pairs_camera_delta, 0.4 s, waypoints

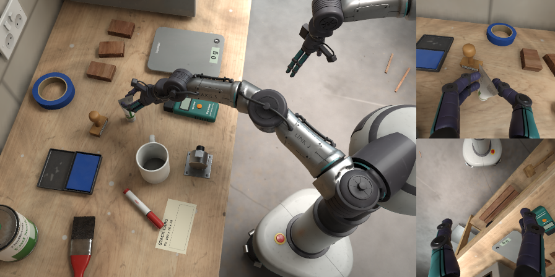R 242 -189 959, -4 44 90, -80 53 -29, 83, tips 0 -50 96, 8 49 97, -8 49 97. L -211 -98 1006, -83 16 54, 11 -89 45, 14, tips 0 14 96, 8 -12 97, -8 -12 97. Camera 1848, 4 -44 -90

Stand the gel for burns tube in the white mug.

L: position x=+0 y=+0 z=+0 grip=-14 thumb thumb_x=+0 thumb_y=-7 thumb_z=+0 index index_x=+0 index_y=+8 index_z=+0 middle middle_x=+0 middle_y=+8 middle_z=+0
